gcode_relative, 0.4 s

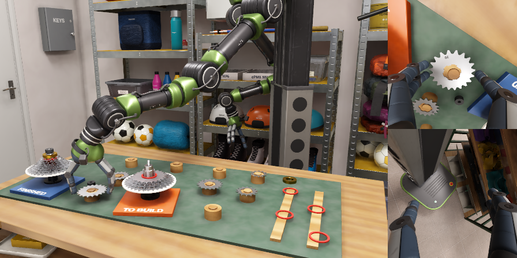R 92 -142 844, -4 56 -82, 63 66 42, 126, tips 0 -75 146, 12 74 147, -12 74 147. L 668 588 943, -1 0 -100, 100 -3 -1, 87, tips 0 53 146, 12 -52 147, -12 -52 147. Base. Camera 427 1541 1352, -6 -97 -24, -100 7 -2

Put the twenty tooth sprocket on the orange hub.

T2 G91 G1 X0.2 Y0.1 Z-0.6 A0.0 B0.0 C0.0 S78.4
T2 M100 (thumb) 0.0 -6.9 0.2
T2 M100 (index) 0.0 4.4 0.0
T2 M100 (middle) 0.0 4.5 -0.2
